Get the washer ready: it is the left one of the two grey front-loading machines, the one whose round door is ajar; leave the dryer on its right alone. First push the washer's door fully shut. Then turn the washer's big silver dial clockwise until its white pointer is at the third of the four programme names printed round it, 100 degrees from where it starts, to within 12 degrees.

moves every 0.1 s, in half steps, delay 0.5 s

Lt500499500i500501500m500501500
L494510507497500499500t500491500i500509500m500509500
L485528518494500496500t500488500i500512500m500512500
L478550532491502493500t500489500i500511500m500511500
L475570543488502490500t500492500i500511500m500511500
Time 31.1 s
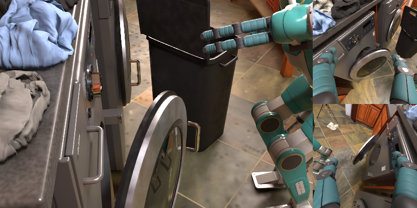C538 R508587548506554416413462469126t500425646i512574647m488574647e549604633 L534580401432548555571525566126t500575645i512426647m488426647e618612377

L482586549485502488500t500493500i500510500m500510500
L492594552483504489500t500494500i500504500m500504500
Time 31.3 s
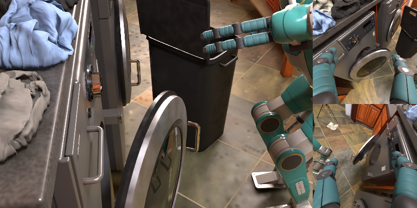C538 R508587548506554416413462469126t500425646i512574647m488574647e549604633 L534580401432548555571525566126t500574646i512427647m488427647e618612377

L500596553483506489500t500494500i500504500m500504500
L506596551483506489500t500501500i500503500m500503500
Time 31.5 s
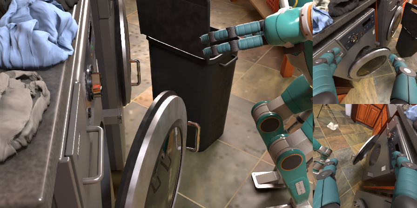C538 R508587548506554416413462469126t500425646i512574647m488574647e549604633 L532584404433551553571526565112t500565646i512436647m488436647e618612377

L510596550482506492500t500491501i500513500m500513500
L514598550483508494500t500498500i500501500m500501500
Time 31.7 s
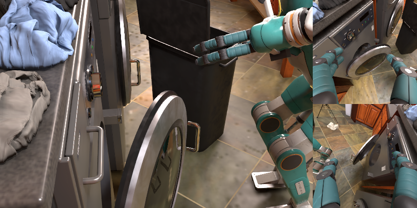C538 R508587548506555416413462469126t500425646i512574647m488574647e549604633 L529593409436557551573526563101t500561646i512442647m488442647e618613377

L518598549483508494500t500491500i500506500m500506500
L520598548483508494500t500502499i500495500m500495500
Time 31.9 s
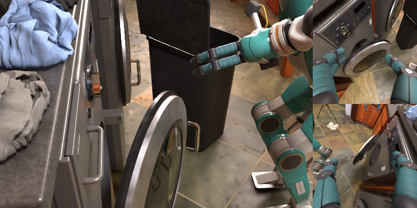C538 R508587548506555416413462469126t500425646i512574647m488574647e549604633 L529603415439562549575527560094t500557646i512445647m488445647e619616377

L522598547485508495500
L521598550488508496500
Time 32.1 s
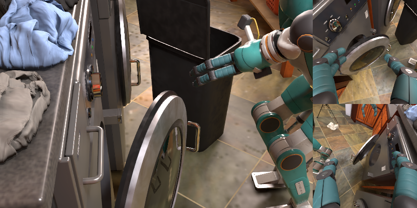C538 R508587548506555416413462469126t500425646i512574647m488574647e549604633 L530614420442568546577528557091t500556646i512448647m488448647e621618378

L517598551492504496500
L513598553
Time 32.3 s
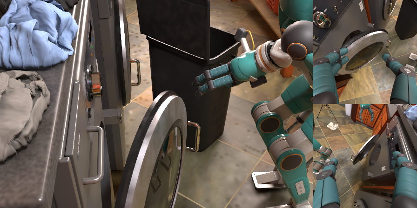C538 R508587548506555416413462469126t500425646i512574647m488574647e549604633 L532625426445572543580529553082t500552647i512452647m488452647e623621378

L500592553
L483584558e466548519
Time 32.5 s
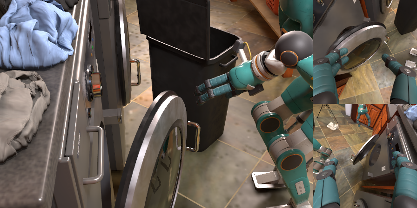C538 R508587548506555416413462469126t500425646i512574647m488574647e549604633 L534635431448576540582531548082t500551646i512451647m488451647e625623379

L462562553e443552523
L446532544501498502500e432542523
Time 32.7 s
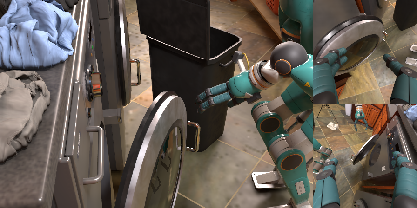C538 R508587548506555416413462469126t500425646i512574647m488574647e549604633 L536646436450578538583532545087t500553646i512449647m488449647e626625379

L442512534501494502500
L447504528501490502500
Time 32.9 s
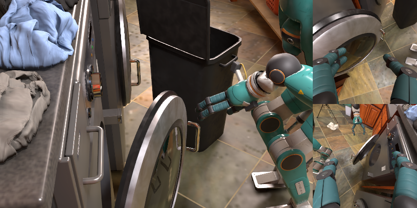C538 R508587548506555416413462469126t500425646i512574647m488574647e549604633 L537657442451578537584531545088t500553646i512448647m488448647e627628380

L444500527501490502500
L440502529503488503500
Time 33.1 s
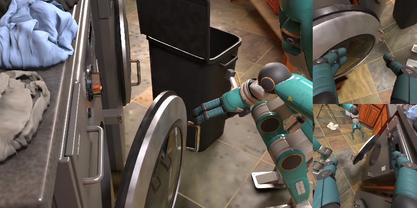C538 R508587548506555416413462469126t500425646i512574647m488574647e549604633 L534665448450578538584531545088t500553646i512448647m488448647e624632382

L436502528503486503500
L435502526501486504500
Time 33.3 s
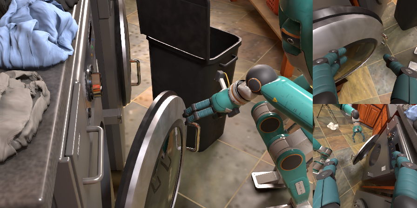C538 R508587548506555416413462469126t500425646i512574647m488574647e549604633 L528667453449578537583532546088t500553646i512448647m488448647e616637384

L432500523501488504500
L431502521501488504500
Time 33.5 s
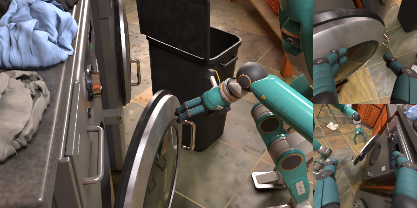C538 R509587548506555416413462469126t500425646i512574647m488574647e549604633 L522668455447577535581532550087t500553646i512450647m488448647e610641387

L432502517501486504500
L433502516501486504500
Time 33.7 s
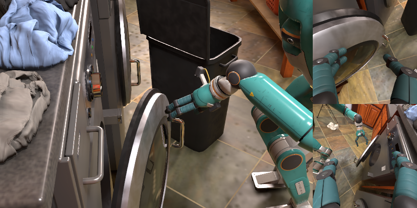C538 R508587548506555416413462469126t500425646i512574647m488574647e549604633 L515668459445576534578532554088t500553646i512449647m488448647e603644391

L437500513501488504500
L444500510501490504500
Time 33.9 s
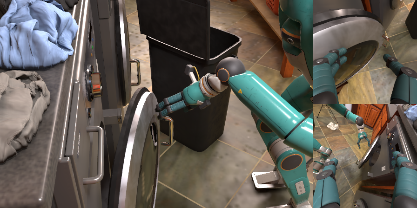C538 R508587548506555416413462469126t500425646i512574647m488574647e549604633 L508668461442575531575533557088t500553646i512449647m488448647e596647395

L453502507501492504500
L463502503501492502500
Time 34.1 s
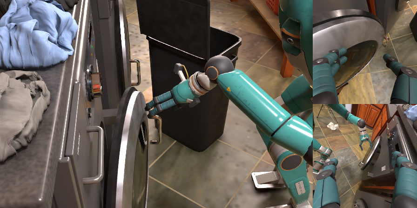C538 R508587548506555416413462469126t500425646i512574647m488574647e549604633 L500668463440575529572534561088t500553646i512449647m488448647e590649399

L469500503501494502500
L475500503499494503500
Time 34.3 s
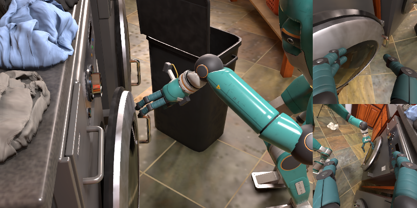C538 R508587548506555416413462469126t500425646i512574647m488574647e549604633 L493668465438574527568534565088t500553646i512449647m488448647e585650404

L484500502
Li500495500
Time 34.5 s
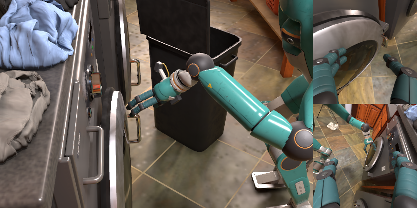C538 R508587548506555416413462469126t500425646i512574647m488574647e549604633 L487668466436573525565535567088t500553646i512448647m488448647e581651407

Li500492500
Li500489500
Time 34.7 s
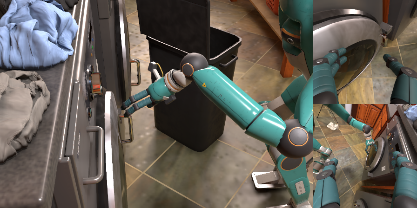C538 R508587548506555416413462469126t500425646i512574647m488574647e549604633 L483668466435573523563535569088t500553646i512448647m488448647e578651410

Li500488500
L505494496501500504500i500486499
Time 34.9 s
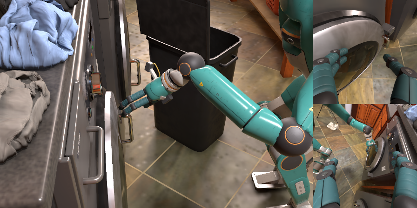C538 R509587548506555416413462469126t500425646i512574647m488574647e549604633 L481668466434572521562535570085t500553646i512454647m488448647e576651411

L520482490499496509500i500485499
L531470480497492516500i500486499
L535462474498488522500i500497500
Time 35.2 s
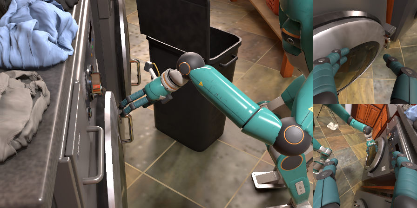C538 R509587548506554416413462469126t500425646i512574647m488574647e549604633 L480668466434572521561536571084t500553646i512455647m488448647e576651412

L531456467495486527500i500505501
L523452464494486530500e542506476
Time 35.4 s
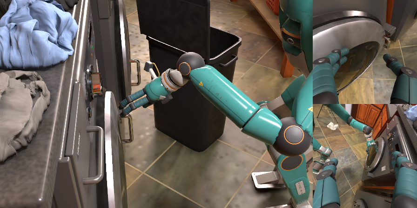C538 R509587548506554416413462469126t500425646i512574647m488574647e549604633 L481668466433572521561536571085t500553646i512455647m488448647e576651412

L518448461496486529500i500506500
L513446459496486529500
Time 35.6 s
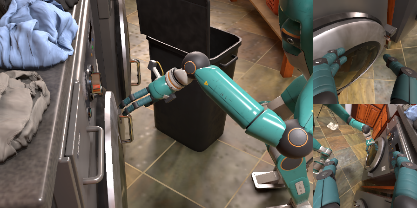C538 R508587548506554416413462469126t500425646i512574647m488574647e549604633 L483666465430569519558539572090t500553646i512443646m488448647e578652410

L507444455494486530500
L500444455495486532500
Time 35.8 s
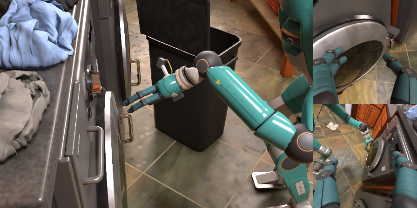C538 R508587548506554416413462469126t500425646i512574647m488574647e549604633 L487661461423562515550545574091t500553646i512441646m488448647e583654408

L495442453495488532500
L488440451495490532500e521498488
